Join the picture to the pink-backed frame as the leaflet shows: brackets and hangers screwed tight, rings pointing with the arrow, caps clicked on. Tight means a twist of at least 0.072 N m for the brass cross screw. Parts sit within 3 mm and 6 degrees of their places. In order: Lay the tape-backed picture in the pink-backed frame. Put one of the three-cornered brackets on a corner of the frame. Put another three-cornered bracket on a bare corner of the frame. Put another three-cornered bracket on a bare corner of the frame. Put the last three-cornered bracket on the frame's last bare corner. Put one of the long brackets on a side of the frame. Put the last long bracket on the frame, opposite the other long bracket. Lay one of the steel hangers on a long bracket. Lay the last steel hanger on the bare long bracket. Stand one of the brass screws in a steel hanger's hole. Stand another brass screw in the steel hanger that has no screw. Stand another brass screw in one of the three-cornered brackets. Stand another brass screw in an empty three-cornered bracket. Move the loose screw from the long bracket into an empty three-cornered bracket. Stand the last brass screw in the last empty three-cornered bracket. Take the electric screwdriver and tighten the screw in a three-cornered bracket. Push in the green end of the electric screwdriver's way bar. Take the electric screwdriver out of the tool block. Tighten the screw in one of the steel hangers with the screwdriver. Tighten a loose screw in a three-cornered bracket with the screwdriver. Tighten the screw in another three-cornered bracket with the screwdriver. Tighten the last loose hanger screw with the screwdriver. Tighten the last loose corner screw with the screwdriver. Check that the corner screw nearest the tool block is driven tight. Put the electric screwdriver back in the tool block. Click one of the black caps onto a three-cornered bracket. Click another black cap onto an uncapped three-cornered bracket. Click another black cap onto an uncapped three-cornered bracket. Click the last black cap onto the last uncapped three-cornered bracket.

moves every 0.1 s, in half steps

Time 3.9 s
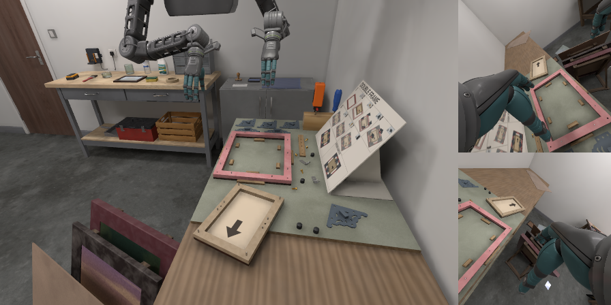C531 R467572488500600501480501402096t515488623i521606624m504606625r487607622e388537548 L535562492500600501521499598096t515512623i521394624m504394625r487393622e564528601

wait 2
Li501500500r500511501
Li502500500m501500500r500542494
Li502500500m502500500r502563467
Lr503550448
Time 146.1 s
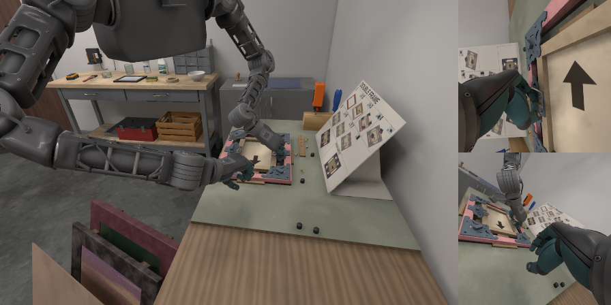C531 R504609388530592527570460560025t515527625i524567626m506567625r490540566e394537345 L543626460544571555435482574000t518464606i519446608m506457567r490459560e534556532

hold
hold
hold
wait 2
L500502500
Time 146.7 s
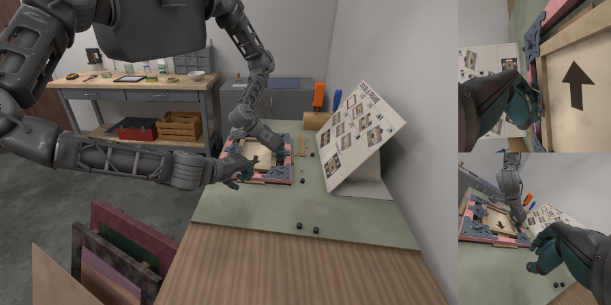C531 R504609388530592527570460560025t515527625i524567626m506567625r490540566e394537345 L543627460544571555435482574000t518464606i519446608m506457567r490459560e534556532

hold
hold
hold
hold
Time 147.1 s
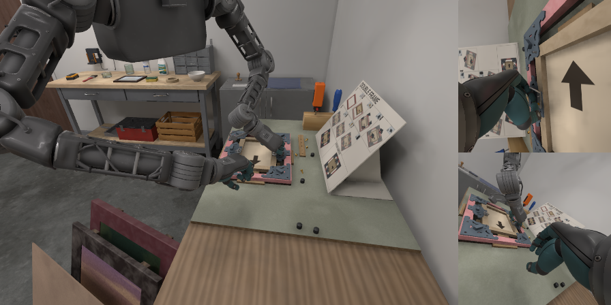C531 R504609388530592527570460560025t515527625i524567626m506567625r490540566e394537345 L543627460544571555435482574000t518464606i519446608m506457567r490459560e534556532

hold
L498502499
hold
L499502502
L499502502
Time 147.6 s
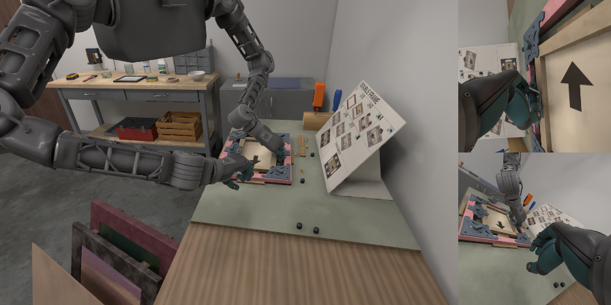C531 R504609388530592527570460560025t515527625i524567626m506567625r490540566e394537345 L543627460544571555435482574000t518464606i519446608m506457567r490459560e534556532

hold
hold
hold
hold
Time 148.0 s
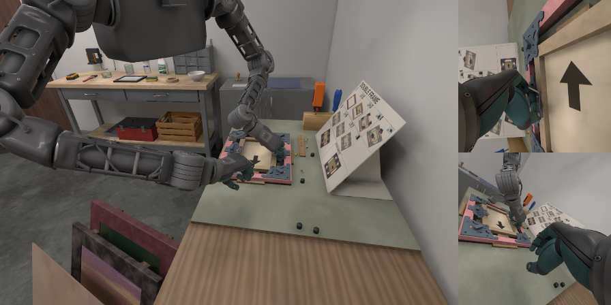C531 R504609388530592527570460560025t515527625i524567626m506567625r490540566e394537345 L543628460544571555435482574000t518464606i519446608m506457567r490459560e534556532

hold
L499500502
hold
L498500503
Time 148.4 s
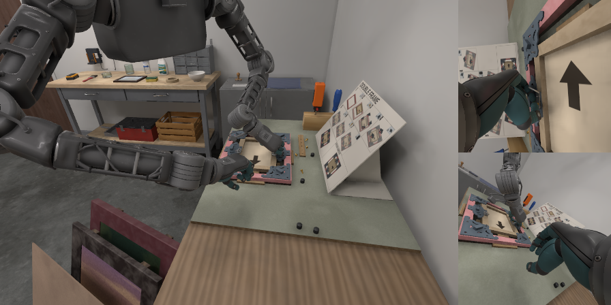C531 R504609388530592527570460560025t515527625i524567626m506567625r490540566e394537345 L543628460544571555435482574000t518464606i519446608m506457567r490459560e534556532

L497500505
L496500507
hold
hold
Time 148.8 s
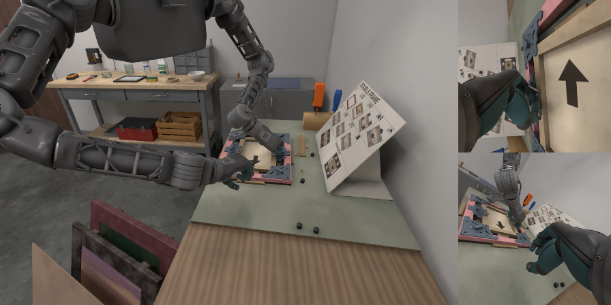C531 R504609388530592527570460560025t515527625i524567626m506567625r490540566e394537345 L542628461544571555435482574000t518464606i519446608m506457567r490459560e534556533

Lt500498500m500500501
L500500500
hold
Lt500498499
